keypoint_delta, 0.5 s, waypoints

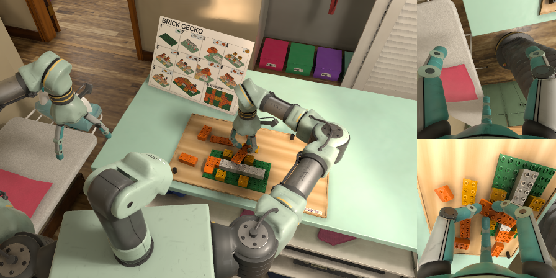R 147 902 742, 7 100 -5, -57 0 -82, 25, tips 0 -18 145, 20 9 146, -19 9 146. L -370 735 635, 0 100 0, 100 0 7, 142, tips 0 82 147, 71 -41 147, -71 -41 147. Base. Camera 970, 1 76 65, 100 -2 0

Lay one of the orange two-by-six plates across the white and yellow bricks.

R503502461489500484523497501t500501500i494498498m507498498 L500500500 B500500500
